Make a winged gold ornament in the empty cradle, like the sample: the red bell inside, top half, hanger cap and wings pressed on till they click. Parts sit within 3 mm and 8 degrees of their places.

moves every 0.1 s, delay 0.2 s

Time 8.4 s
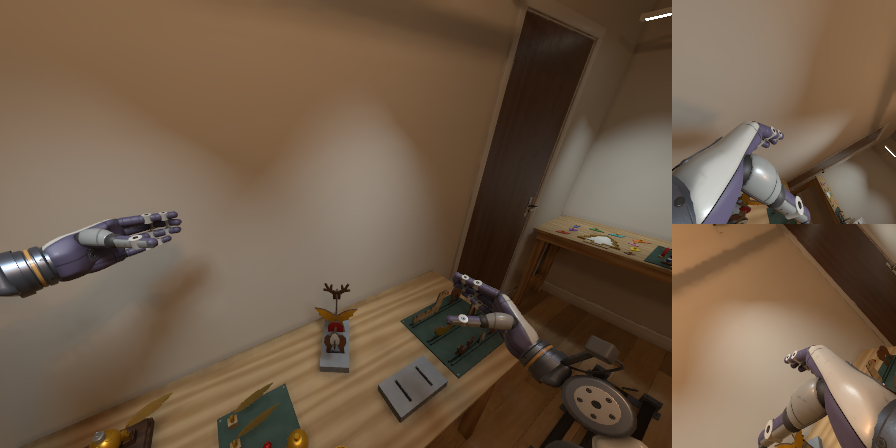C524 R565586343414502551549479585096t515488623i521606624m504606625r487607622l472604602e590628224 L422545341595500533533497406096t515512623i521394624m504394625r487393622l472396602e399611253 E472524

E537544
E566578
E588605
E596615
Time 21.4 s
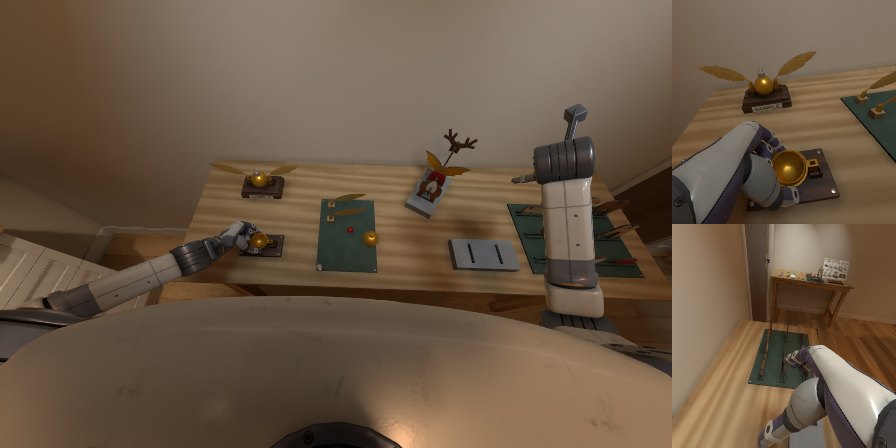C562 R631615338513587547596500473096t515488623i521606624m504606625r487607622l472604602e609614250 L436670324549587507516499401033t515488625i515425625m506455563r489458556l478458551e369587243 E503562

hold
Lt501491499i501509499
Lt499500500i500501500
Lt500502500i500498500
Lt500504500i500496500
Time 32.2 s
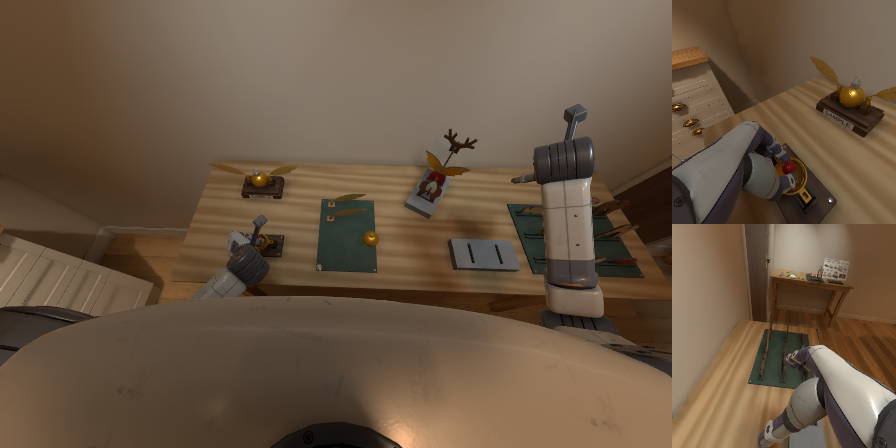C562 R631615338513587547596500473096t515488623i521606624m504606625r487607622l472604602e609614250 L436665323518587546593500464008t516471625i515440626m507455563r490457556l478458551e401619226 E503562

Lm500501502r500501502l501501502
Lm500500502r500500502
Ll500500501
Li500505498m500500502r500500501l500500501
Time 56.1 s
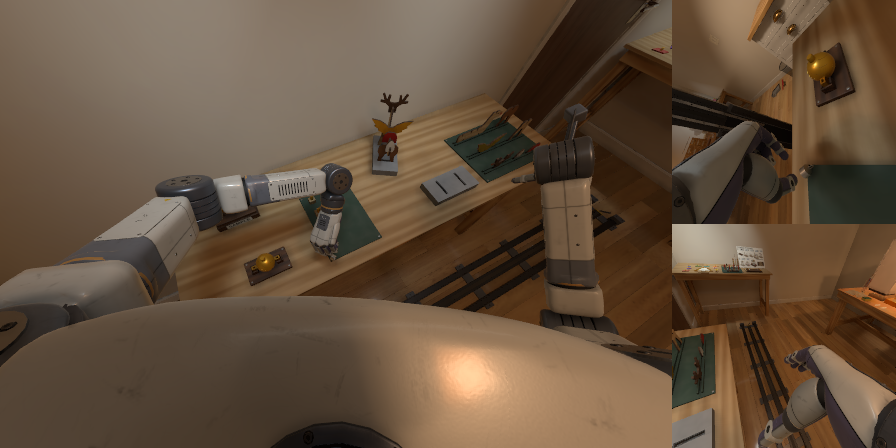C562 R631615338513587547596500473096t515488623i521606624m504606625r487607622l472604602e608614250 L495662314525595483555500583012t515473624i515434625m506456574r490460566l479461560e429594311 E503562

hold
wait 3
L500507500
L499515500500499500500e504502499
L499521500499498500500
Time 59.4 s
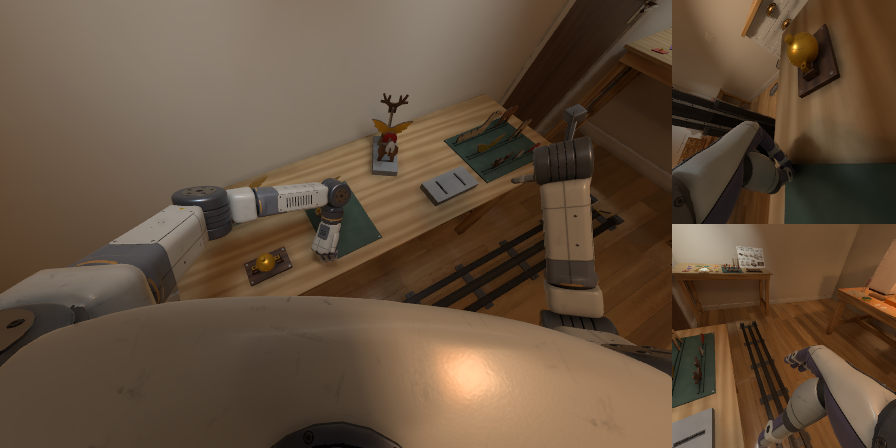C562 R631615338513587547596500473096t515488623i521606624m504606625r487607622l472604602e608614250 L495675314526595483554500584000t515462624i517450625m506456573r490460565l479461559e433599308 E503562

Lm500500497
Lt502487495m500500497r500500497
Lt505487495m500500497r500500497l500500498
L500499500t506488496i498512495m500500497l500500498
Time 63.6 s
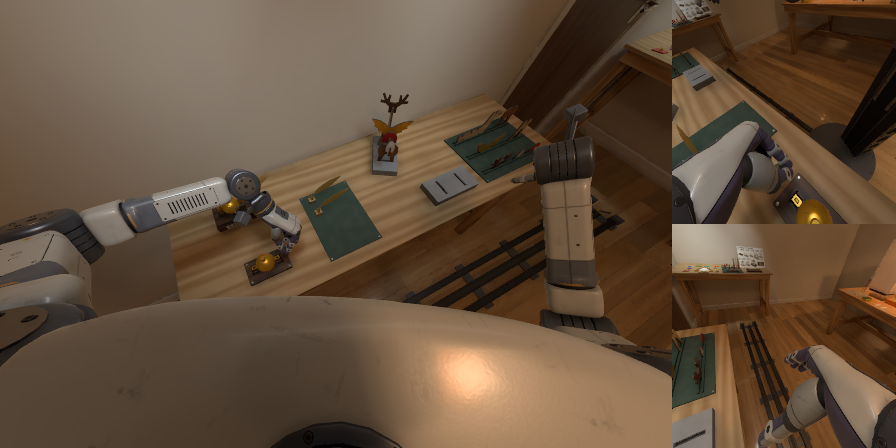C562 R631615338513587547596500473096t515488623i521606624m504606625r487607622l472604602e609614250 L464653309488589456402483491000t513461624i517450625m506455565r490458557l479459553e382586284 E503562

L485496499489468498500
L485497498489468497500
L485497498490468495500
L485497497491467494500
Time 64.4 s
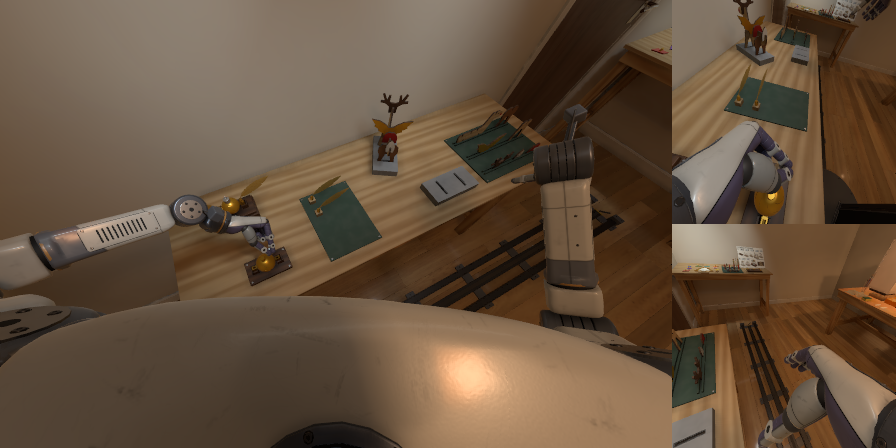C562 R631615338513587547596500473096t515488623i521606624m504606625r487607622l472604602e609614250 L454649308546570446445475420000t513461624i517450625m506455565r490458557l479459553e366574262 E503562

L490500496495474492500
L492500497497480494500
L494500498498483494500
L495500498499484495500
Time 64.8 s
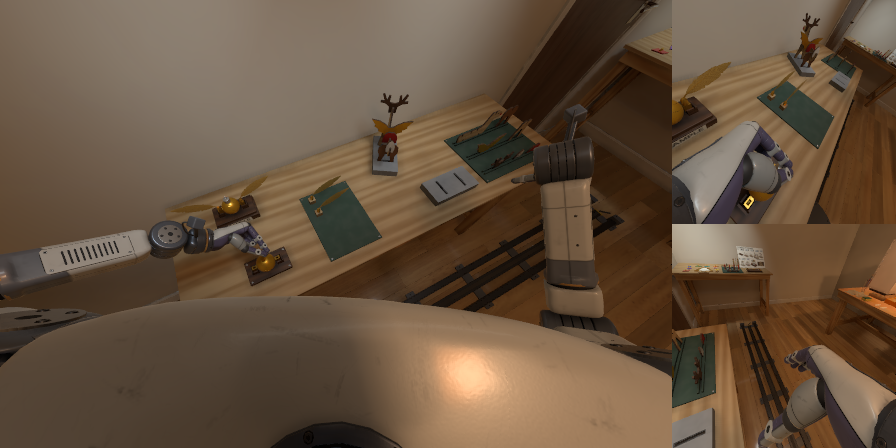C562 R631615338513587547596500473096t515488623i521606624m504606625r487607622l472604602e609614250 L450648307574559467480472406000t513461624i517450625m506455565r490458557l479459553e362566253 E503562

L496501498499486495500
L498501497499488496500
L497501497499489496500
L497501498499489496500
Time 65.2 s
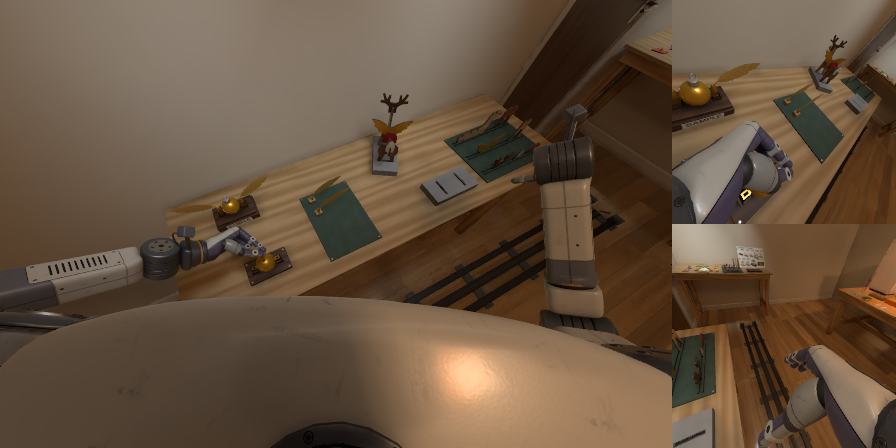C562 R631615338513587547596500473096t515488623i521606624m504606625r487607622l472604602e608614250 L448648307583553483500471404000t513461624i517450625m506455565r490458557l479459553e362566246 E503562

L497501498499489496500
L497501498500487496500
L496503496500479493500
L494505494501472490500
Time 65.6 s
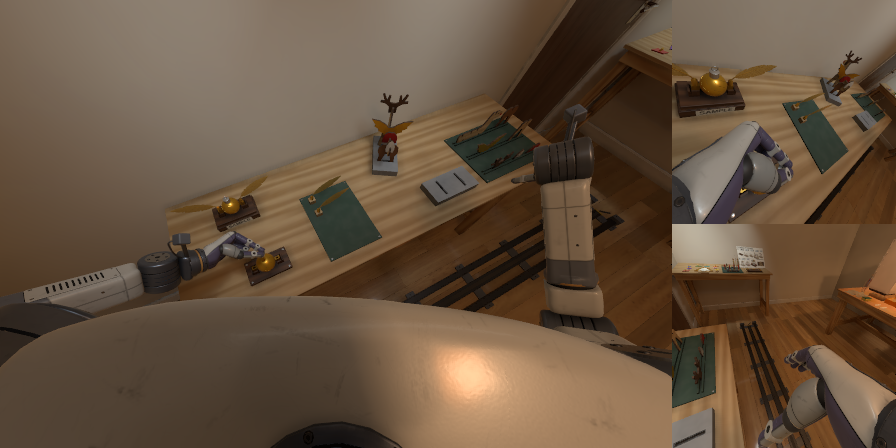C562 R631615338513587547596500473096t515488623i521606624m504606625r487607622l472604602e609614250 L447648307588548496513469406000t513461624i517450625m506455565r490458557l479459553e363570237 E503562

L493507493502468490500e545545421
L495508494503470491500e555543429
L499511497503478493500
L500515499502486495500
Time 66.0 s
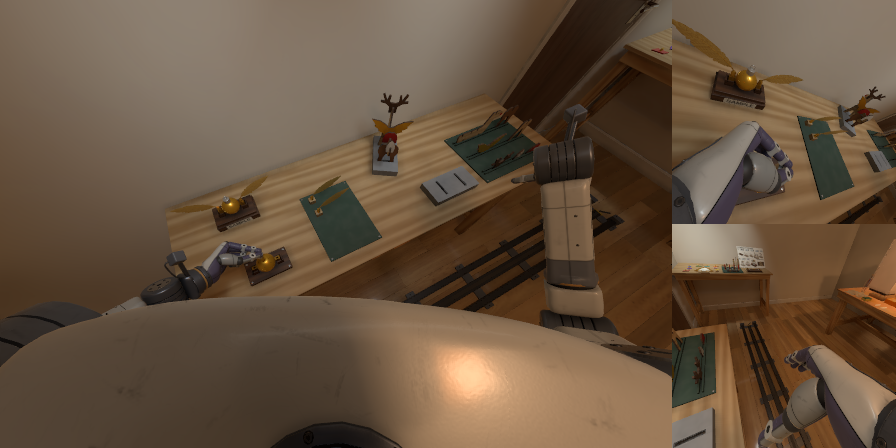C562 R631615338513587547596500473096t515488623i521606624m504606625r487607622l472604602e609614250 L445650306588537529541467415000t513461624i517450625m506455565r490458557l479459553e374585211 E503562

L501510500501493498500
hold
L500500500
hold
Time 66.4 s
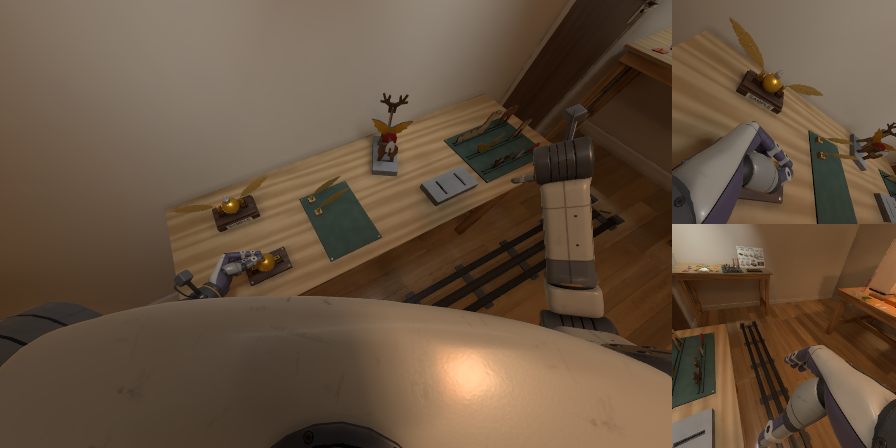C562 R631615338513587547596500473096t515488623i521606624m504606625r487607622l472604602e608614250 L444654306582530550558466426000t513461624i517450625m506455565r490458557l479459553e391596195 E503562

hold
hold
hold
hold
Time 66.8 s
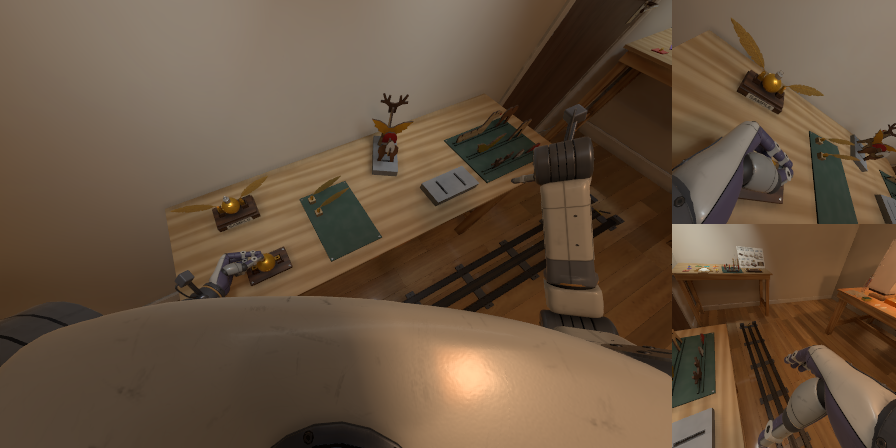C562 R631615338513587547596500473096t515488623i521606624m504606625r487607622l472604602e609614250 L444654306581530550558466426000t513461624i517450625m506455565r490458557l479459553e392596195 E503562

hold
L500501500
L500502500499499499500
L500504500
L500504500
L500504500
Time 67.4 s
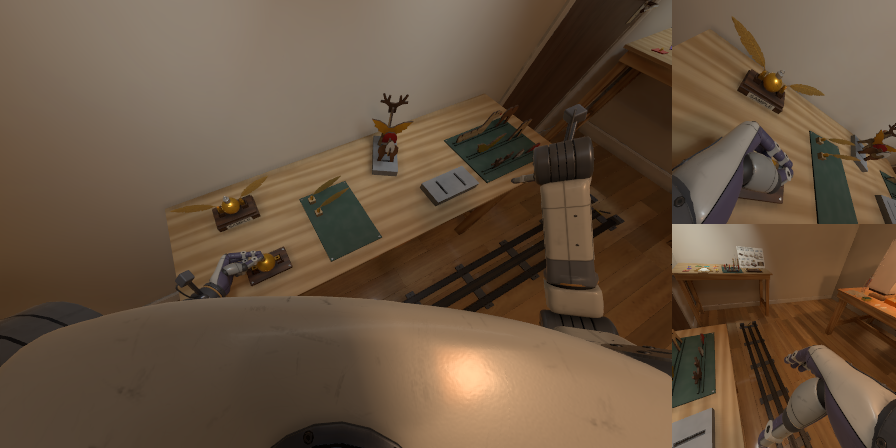C562 R631615338513587547596500473096t515488623i521606624m504606625r487607622l472604602e608614250 L444654306581530550558465427000t513461624i517450625m506455565r490458557l479459553e392597195 E503562

L500504500
L500505500
L500505499
L500505499
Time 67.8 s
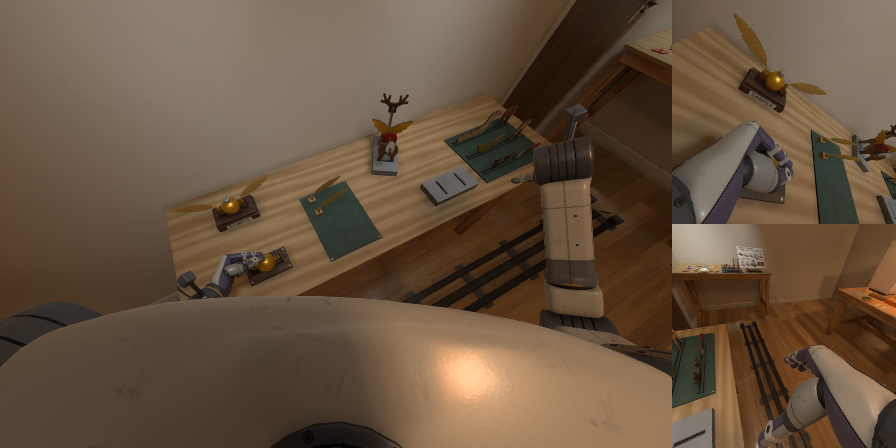C562 R631615338513587547596500473096t515488623i521606624m504606625r487607622l472604602e608614250 L444656306581529550558465427000t513461624i517450625m506455565r490458557l479459553e393598195 E503562

L500504500
hold
L500501500
hold
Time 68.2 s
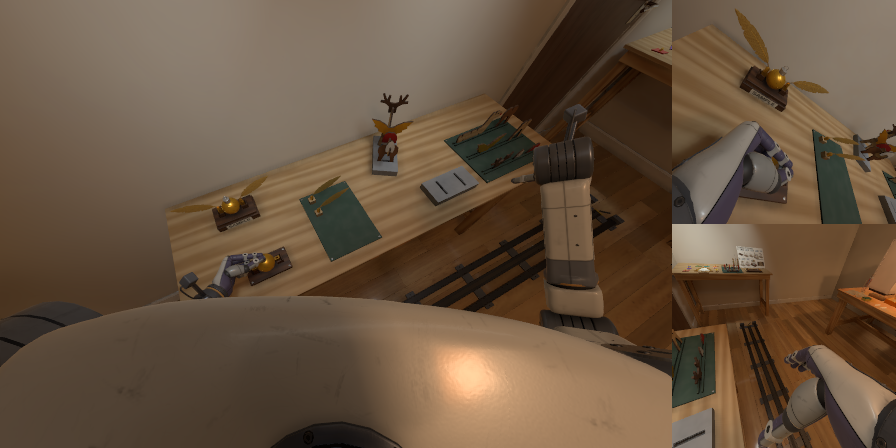C562 R631615338513587547596500473096t515488623i521606624m504606625r487607622l472604602e608614250 L444658306581529550558465427000t513461624i517450625m506455565r490458557l479459553e394599195 E503562

hold
L500503500t507491497i501507497
L500506500t507490497i501508497l500500499
L500507500m500500499r500499499l500499499
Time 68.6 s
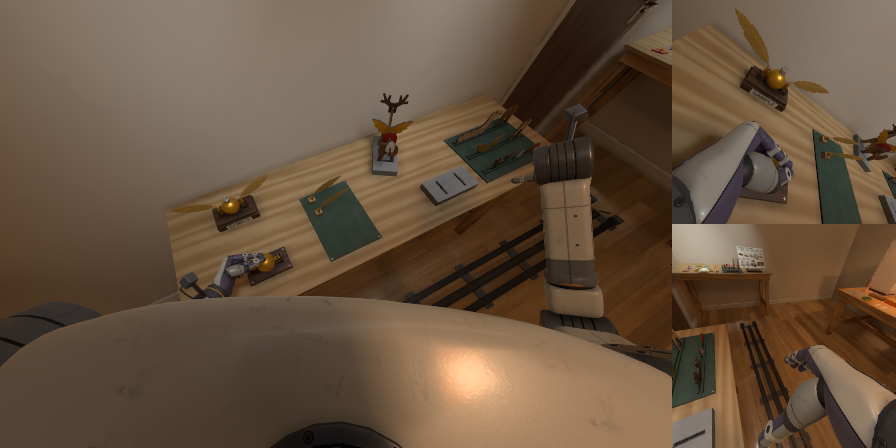C562 R631615338513587547596500473096t515488623i521606624m504606625r487607622l472604602e608614250 L444658306581529550558465427000t513461624i517450625m506455565r490458557l479459553e395599195 E503562

L500509500
L500511500i501506498m500500498r500499499
L500512499t501489497i501508497l500500499
L500512498499500501500
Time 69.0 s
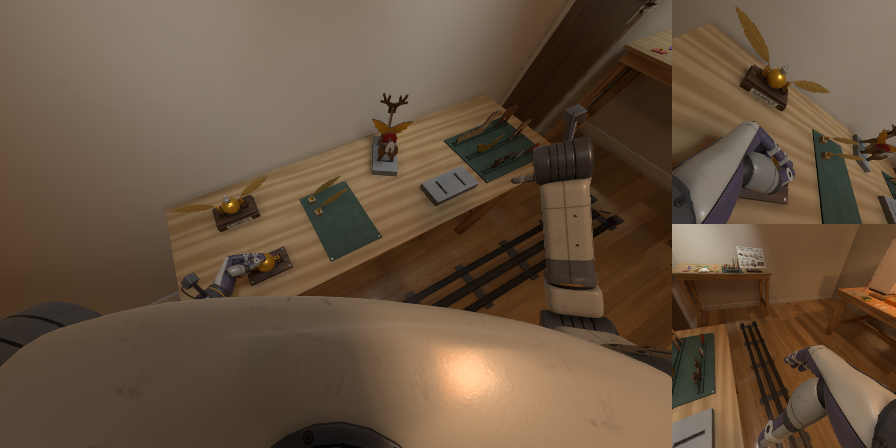C562 R631615338513587547596500473096t515488623i521606624m504606625r487607622l472604602e608614251 L444659306582528550558465426000t515463625i518452624m506455564r490457557l478458552e396600195 E503562

L500510498
L501507498
L501503498
L501500498
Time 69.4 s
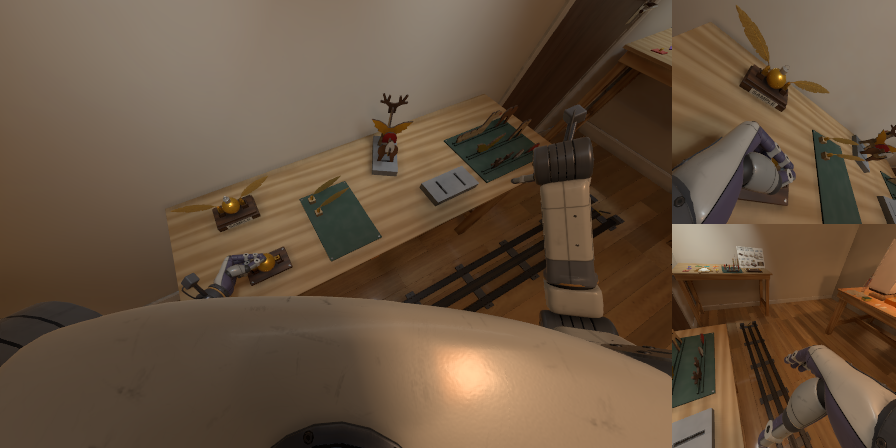C562 R631615338513587547596500473096t515488623i521606624m504606625r487607622l472604602e608614251 L443659307582528551558465426000t514465625i518455624m506455563r490457556l478458551e397601195 E503562

L501498498
L501498499
hold
hold
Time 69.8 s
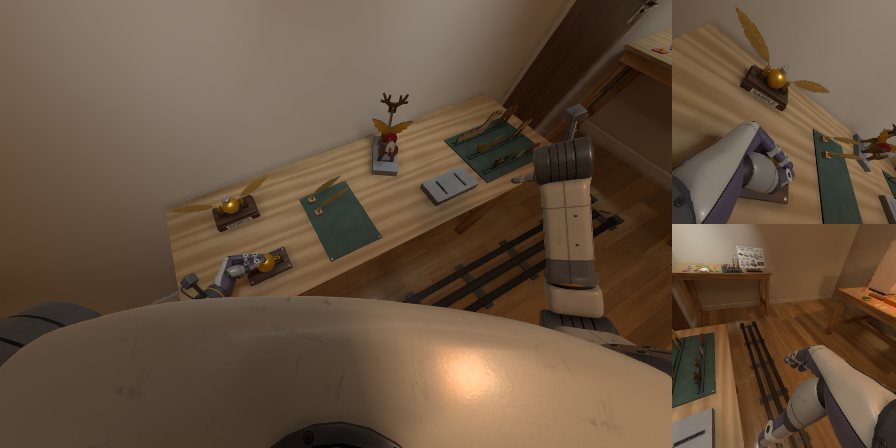C562 R631615338513587547596500473096t515488623i521606624m504606625r487607622l472604602e608614250 L444659305581529550558465426000t513464625i517453624m506455563r490457556l478458551e396600194 E503562

Lt503492498i501506498
Lt501497499i500502499
Lt500501500i500499500
Lt500503500i499497501
Lt500504500i499494502
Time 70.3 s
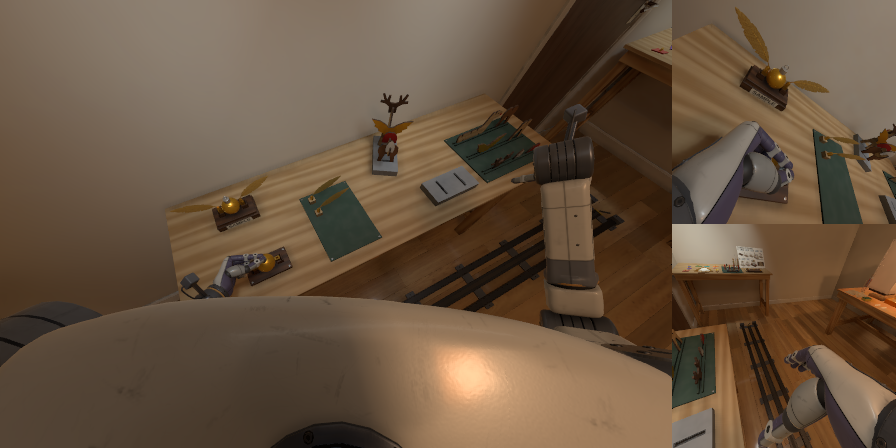C562 R631615338513587547596500473096t515488623i521606624m504606625r487607622l472604602e609614250 L444659306581529550558465427000t512464625i517453624m506455563r490457556l478458551e395600194 E503562

Lt502512499i497477502m500501505r500502504l500501504
Lt503510499i497475500m500501506r500501504l500501503
Lt502503499i497476497m500500506r500501505l501502506
Lt501497500i497479498m500500503r500500502l500500503
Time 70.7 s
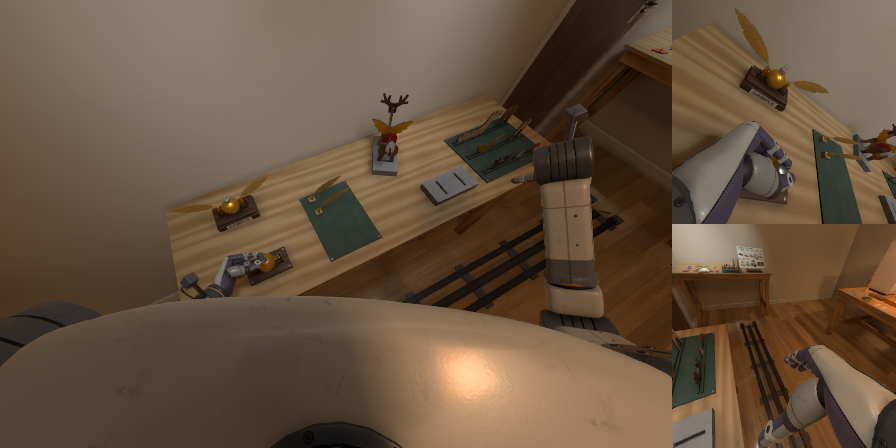C562 R631615338513587547596500473096t515488623i521606624m504606625r487607622l472604602e609614250 L444658306581529550558465426006t513472625i516445626m506456565r490458558l478459553e395600195 E503562

Lm500500502r500500502l500500503
Lm500501505r500500502l500500502
Li497495501
L498504498i497498502r500500502
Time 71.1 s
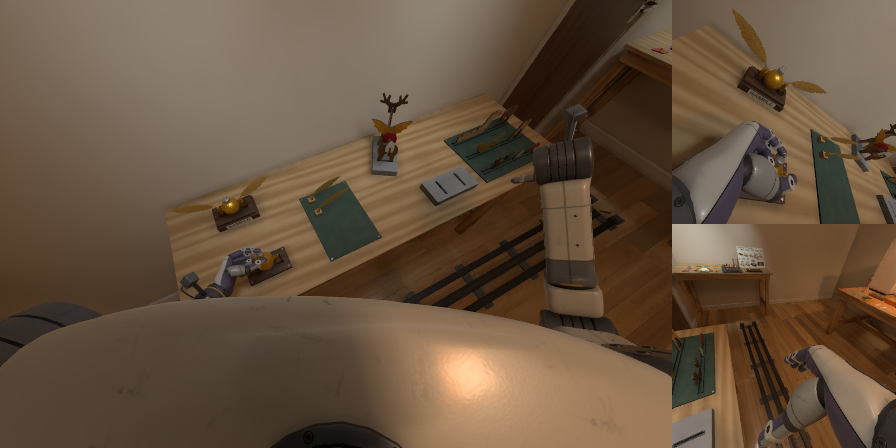C562 R631615338513587547596500473096t515488623i521606624m504606625r487607622l472604602e608614250 L444657306581529550558466426015t514472624i516427623m506456570r490458562l478460557e395600194 E503562

Li497501503l501500501
Li497503502r500501501
Li497503502r500501501
Li497503501r500501501l500501501
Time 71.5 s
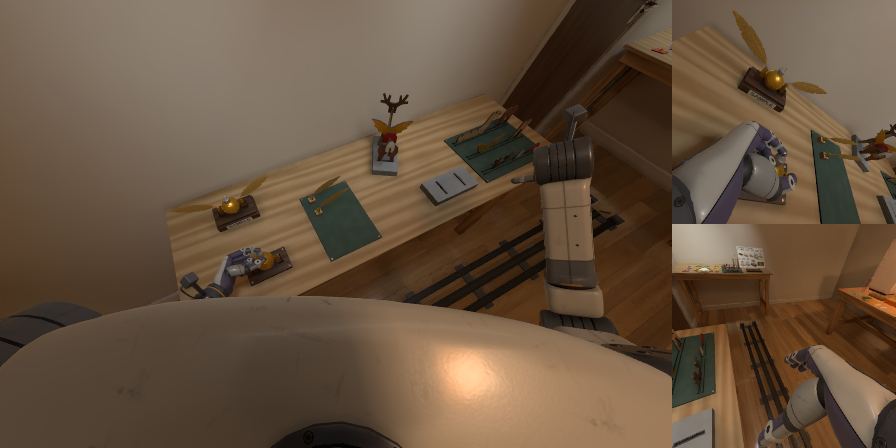C562 R631615338513587547596500473096t515488623i521606624m504606625r487607622l472604602e608614250 L444657306581529550558466426014t515471625i515428625m506457574r490458564l478460558e395600194 E503562

Li498502500r500501501
L500504498i498502500r500501501
L500501498
L500497498i498500500
